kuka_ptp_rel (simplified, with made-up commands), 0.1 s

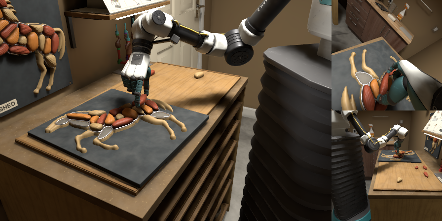R joints 13 29 104 62 -92 -49, 444 -277 92, 0 0 -100, 45 89 0, 46, tips 15 5 124, 15 88 125, 6 44 65, -10 42 57, -22 41 52. Torso joints 443. Base. Camera 526 513 471, -17 -86 -47, -98 20 -1

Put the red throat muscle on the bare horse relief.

PTP_REL {A1 0.93, A2 -2.55, A3 -0.51, A4 -6.15, A5 1.29, A6 5.53}
GRIP(31.6)
